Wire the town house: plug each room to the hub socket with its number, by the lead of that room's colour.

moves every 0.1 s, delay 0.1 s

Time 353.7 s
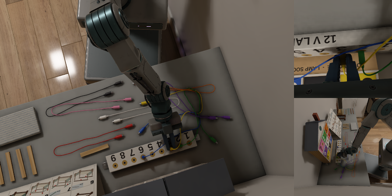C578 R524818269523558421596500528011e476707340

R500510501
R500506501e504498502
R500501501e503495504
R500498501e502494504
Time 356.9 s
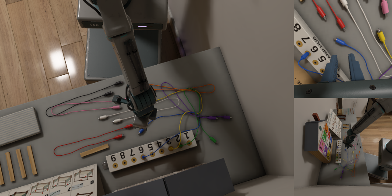C578 R495805293491598484510516598021e478686361

R464493511507481535500e530504503
R467498509506485532500
R471504508505488526500
R477510506504491519500
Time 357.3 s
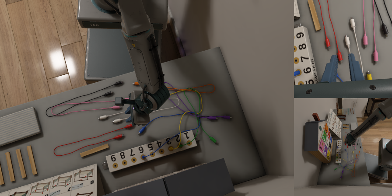C578 R480805297450586487480504598021e489688361

R483512504503494512500
R490512501501497506500
R495509500
R499506500
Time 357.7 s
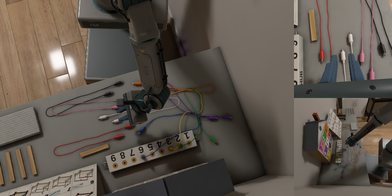C578 R476809298444582486476500597021e493691359

hold
hold
hold
R499504500
R498510499
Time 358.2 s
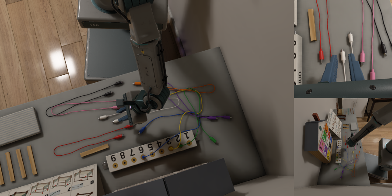C578 R476810298445582486476501597021e493692358

R496519498501499501500
R495525497
R494528497500499500500
R494526497
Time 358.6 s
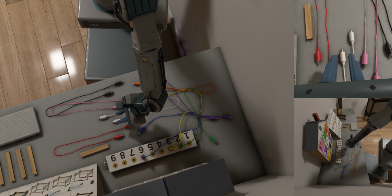C578 R474819297444582486475500597021e495697353

R496521498499499500500
R497515499
R498509500500499500500
R499506500
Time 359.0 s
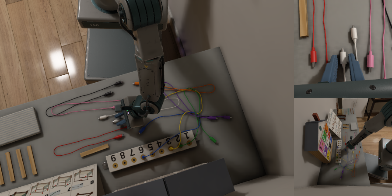C578 R473826297444582485474500597021e498702350

hold
hold
R500500500500500500480
hold
hold
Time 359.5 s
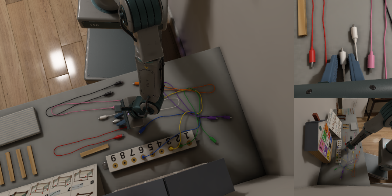C578 R473827296444582485474500597011e498702349

hold
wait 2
R500496500
R500492500500500499500
R502486500499501497500
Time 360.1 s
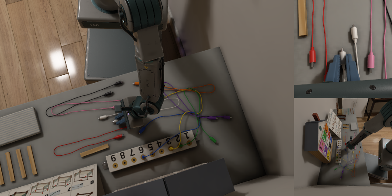C578 R473824296445582485474500597011e497701350

R504481500498503495500e484483509
R510475500497506489500e477477513
R515472499496510483500e471474517
R522472498494514476500e466473519
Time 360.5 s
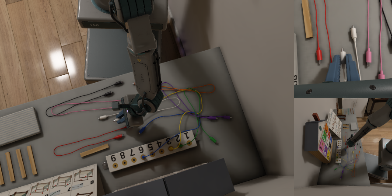C578 R478814296459590485485509598011e489693356

R528473496492518471500
R531474493491520467500
R533475491491522466500
R533478488490524467500
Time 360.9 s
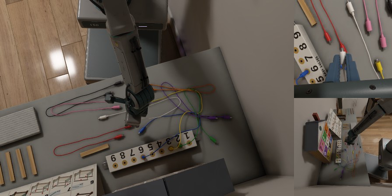C578 R490804293496598479522521595010e475684363

R533480485489525468500
R533483481488526469500
R531486478487527471500
R529492474485528473500
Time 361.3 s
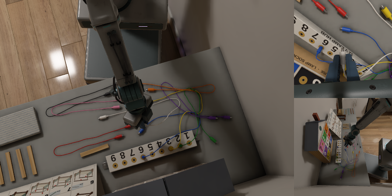C578 R502797286522590462559519579011e467681366

R527497471484529475500
R524505468484528476500
R521513468485526479500e509523469
R515521472487522483500e512528465
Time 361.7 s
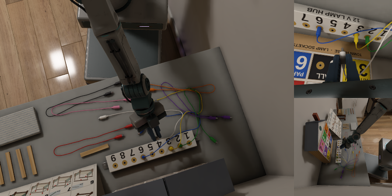C578 R511798273528569434589508546011e467687358

R512526478490517487500
R507528486493511492500e501531468
R503526492496505496500e494528474
R501519497e493519483
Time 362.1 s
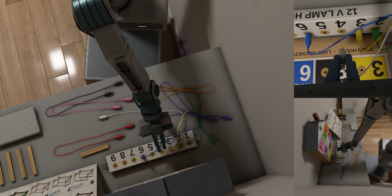C578 R515810266523558422596500529011e468699345

R501512500500500499500
R500506501
hold
hold
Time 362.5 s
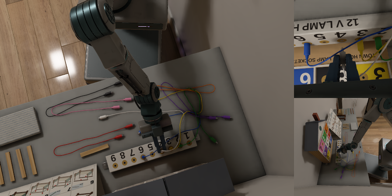C578 R515812266523558422596500529011e467702343

hold
R501502500
R501505500
R501508500
R500509500
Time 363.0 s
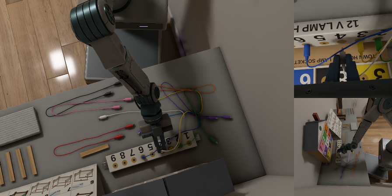C578 R515813267523558422596500529011e467704342

R500510499
R500512500
R500514500
R500516500
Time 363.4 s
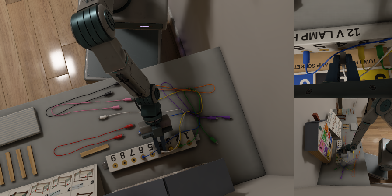C578 R515817266524557421596500529011e467707339

R500515500
R500515500
R500511500
R500506500
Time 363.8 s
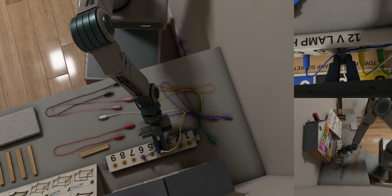C578 R515818266524555420596500529011e466709338

R500502500
R500498500
hold
hold
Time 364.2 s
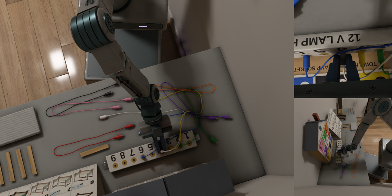C578 R515818266523558422596500529011e466707339

R500498500499500500510
R500499500
hold
R500501500
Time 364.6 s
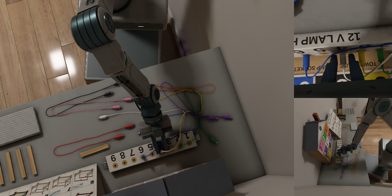C578 R515818266523558422596500529021e466707339

hold
hold
hold
R499498504
R498495508
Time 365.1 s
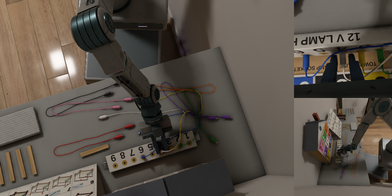C578 R515818267523558422596500529021e466707339

R496490514501499501500
R495487518502498503500
R497485523504493506500
R499486525506487510500
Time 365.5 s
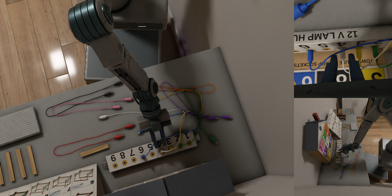C578 R514813274524561425594503533021e466700345

R502488526510480516500
R505491526513474521500
R507493526515469523500
R505495527516467524500
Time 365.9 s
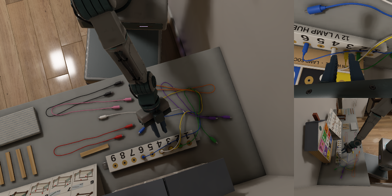C578 R515809286528582450569519569021e471689356

R503495529516467526500
R503494533516468527500e537490522
R501494538517471530500e537494521
R495494541517474533500e539498520
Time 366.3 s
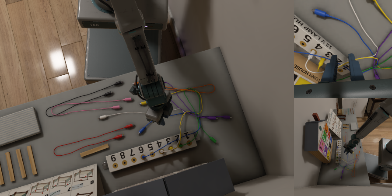C578 R516807300508598480524518595021e485684365

R494493547516479536500e544500521
R493492551514485538500e544503521
R490495550511490537500
R489501544508494533500
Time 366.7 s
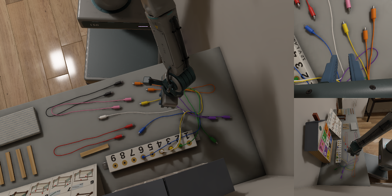C578 R513804319461592495498504600021e502685373

R489507534504497526500
R491512524502498518500
R494513513501499509500
R496512504
